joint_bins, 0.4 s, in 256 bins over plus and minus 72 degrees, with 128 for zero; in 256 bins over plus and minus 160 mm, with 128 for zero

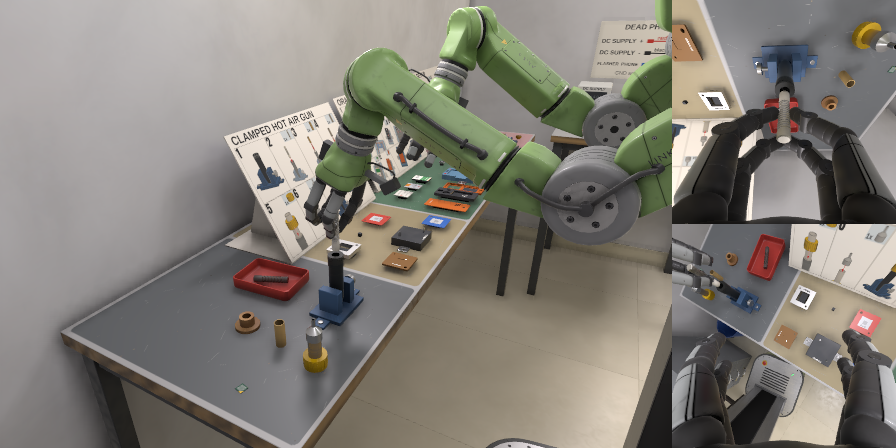R joints 5 -36 62 102 149 138 -155, 431 -137 231, 32 33 -89, 34 -91 -21, 126, tips 18 -74 147, 18 74 147, -18 74 147, -18 -74 147. L joints -13 -16 53 81 139 119 50, 529 94 169, 35 -8 -93, 22 97 0, 9, tips 19 12 147, 18 -13 147, -18 -6 146, -18 6 146. Torso joints 782. Base. Camera 262 742 492, 33 -85 -42, -94 -35 -3

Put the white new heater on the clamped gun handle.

128 128 128 128 128 128 128 255 128 128 128 128 128 128 128 128 128 128 128 128 128 128 128 128 128 128 128 0 128 128 128 128 128 128 128 128 128 128 128 128 128 128 128 128
